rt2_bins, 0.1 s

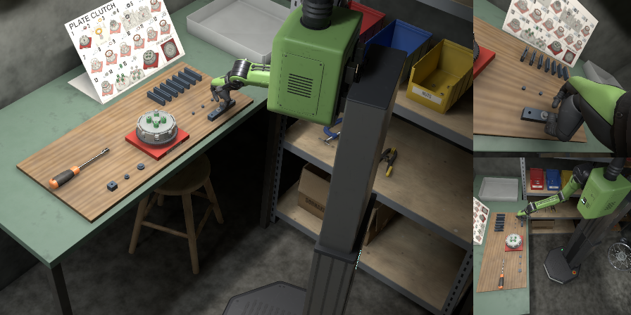R 426 -389 905, 0 0 -100, 79 -61 0, 5, tips 17 33 106, 18 61 108, 6 43 74, -10 40 66. Base. Camera -223 1238 2317, 24 -68 -69, -93 -37 4

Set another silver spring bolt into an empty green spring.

0 128 129 124 128 129 130 243 128 128 128 128 128 128 128 128 128 128 128 128 128 128 128
